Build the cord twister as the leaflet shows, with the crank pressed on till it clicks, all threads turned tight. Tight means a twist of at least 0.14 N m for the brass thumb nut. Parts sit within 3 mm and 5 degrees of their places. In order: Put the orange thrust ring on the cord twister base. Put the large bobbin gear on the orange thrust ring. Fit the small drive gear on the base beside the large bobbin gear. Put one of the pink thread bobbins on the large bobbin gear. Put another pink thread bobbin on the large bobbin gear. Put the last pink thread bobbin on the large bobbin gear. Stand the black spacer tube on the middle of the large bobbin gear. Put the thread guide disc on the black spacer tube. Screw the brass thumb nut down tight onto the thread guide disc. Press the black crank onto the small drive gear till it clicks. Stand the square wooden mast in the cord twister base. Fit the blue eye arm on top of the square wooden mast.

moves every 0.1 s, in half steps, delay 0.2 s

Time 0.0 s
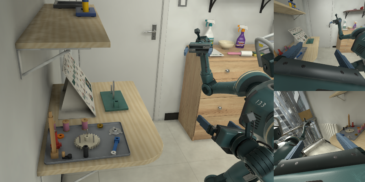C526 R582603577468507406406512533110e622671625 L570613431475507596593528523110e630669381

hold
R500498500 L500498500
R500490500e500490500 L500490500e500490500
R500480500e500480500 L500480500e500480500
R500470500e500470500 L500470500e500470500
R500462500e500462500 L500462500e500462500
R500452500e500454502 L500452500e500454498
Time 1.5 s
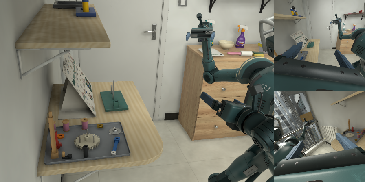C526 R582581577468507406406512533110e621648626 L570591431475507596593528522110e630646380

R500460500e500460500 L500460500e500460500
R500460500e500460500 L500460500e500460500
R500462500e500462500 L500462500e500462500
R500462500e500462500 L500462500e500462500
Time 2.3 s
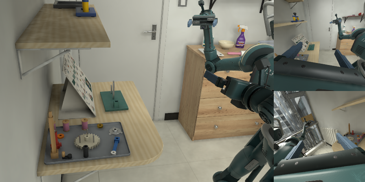C526 R582565577468507406406512533110e621633626 L570575431475507596593528523110e630631380

R500460500e500460500 L500460500e500460500
R500460500e500460500 L500460500e500460500
R500460500e500460500 L500460500e500460500
R500460500e500460500 L500460500e500460500
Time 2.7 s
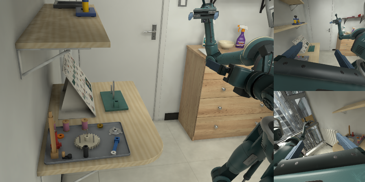C526 R582555577468507406406512533110e621623626 L570566431475507596593528523110e630620380

R500460500e500460500 L500460500e500460500
R500464500e502464498 L500464500e500464502
R500470500e504470496 L500470500e502468504
R500480500e504478496 L500480500e502478504
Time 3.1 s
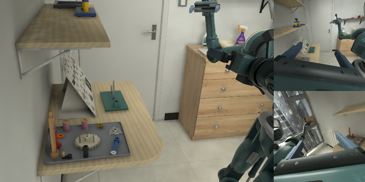C526 R582547577468507406406512533110e622614626 L570557431475507596593528523110e630612380

R500490500 L500490500
hold
hold
hold
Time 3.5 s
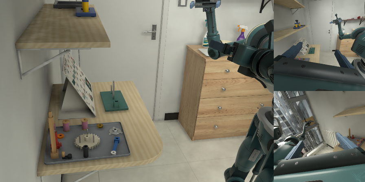C526 R582543577468507406406512533110e622612625 L570554431475507596593528523110e630609381

hold
L488506508498498494460
L474512515496494488460
L458522523492490482460
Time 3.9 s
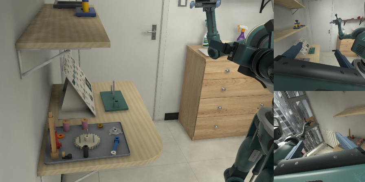C526 R582543576468507406406512533110e622611625 L569554432474508596594527523106e630609381

L445532529488484478460
L439542529487480474460
L440550523487480474466
R500500500 L442554515486478476500
